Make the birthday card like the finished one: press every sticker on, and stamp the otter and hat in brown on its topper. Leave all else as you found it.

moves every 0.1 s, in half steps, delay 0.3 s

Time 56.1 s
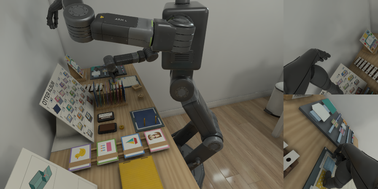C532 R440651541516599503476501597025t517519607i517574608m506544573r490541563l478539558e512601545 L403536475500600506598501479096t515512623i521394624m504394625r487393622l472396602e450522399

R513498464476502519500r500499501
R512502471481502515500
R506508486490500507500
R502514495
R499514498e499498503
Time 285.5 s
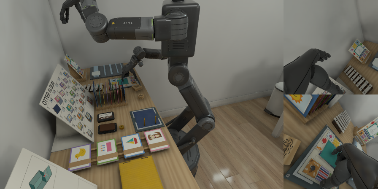C532 R470646536503598522403508477059t515496624i514597625m506543574r490540566l479539559e553613577 L404536510499600506598502483096t515512623i521394624m504394625r487393622l472396602e452535444

R499492503500504496500i503502501
R498476505500508496500
R496466509496524500500i501500500e490508485
R497468511493542504500i499498500e499512469
R497476515492552506500
R496482518492554506500
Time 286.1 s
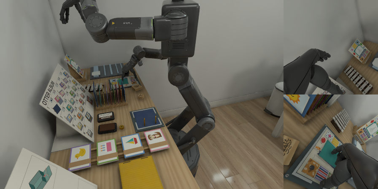C532 R469643537505598521402509481060t515496624i517599626m506543574r490540566l479539560e552614575 L404536510499600505598502483096t515512623i521394624m504394625r487393622l472396602e452535444

R497490520493552508500
R497492520493552508500
R497496520494552510500e506506463
R496496518494552510500e493504486
R495498521495554512500e484500504
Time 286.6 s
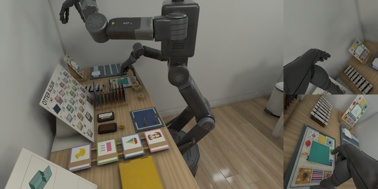C532 R468639541506599510403504524059t515496624i515597626m506543574r490540566l479539560e555617564 L404536510499600506598502483096t515512623i521394624m504394625r487393622l472396602e452535444

R496500522498552513500e483502498
R494506523499552512500e492504480
R495510521498548510500
R498506513499532507500
R500502504
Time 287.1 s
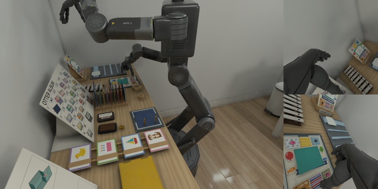C532 R467639546500600504424497565059t515496624i515597626m506543574r490540566l479539560e553617561 L404536510499600506598502483096t515512623i521394624m504394625r487393622l472396602e452535444

hold
hold
Ri500501500
R502498499t500498500i500503499
Rt500495500i500505499
Rt500493499i500507498
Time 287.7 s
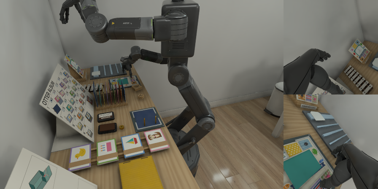C532 R466641549497600504437495578059t515496624i515597626m506543574r490540566l479539560e553618557 L404536510499600506598502483096t515512623i521394624m504394625r487393622l472396602e452535444

Rt500494499
Ri500503499
hold
hold
hold
